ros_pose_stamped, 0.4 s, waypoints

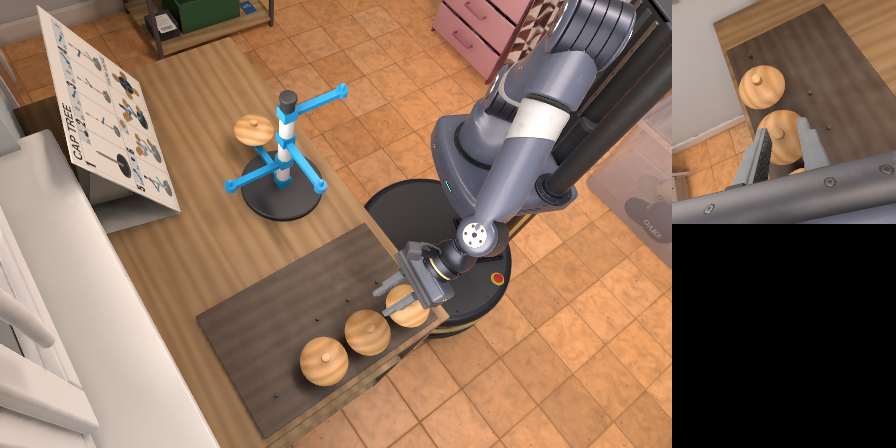R 438 379 158, 62 13 -77, 22 -97 1, 30. Base. Camera 707 644 1005, -21 -45 -87, -97 20 13
pose: {position: {x: 0.4384, y: 0.3788, z: 0.1583}, orientation: {x: -0.935, y: -0.108, z: -0.335, w: 0.033}}
gripper: {position: 0.0303}
base: {forward: 0.0000, left: 0.0000, turn_left: 0.000}

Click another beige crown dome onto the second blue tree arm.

pose: {position: {x: 0.4387, y: 0.3955, z: 0.1515}, orientation: {x: -0.935, y: -0.109, z: -0.335, w: 0.035}}
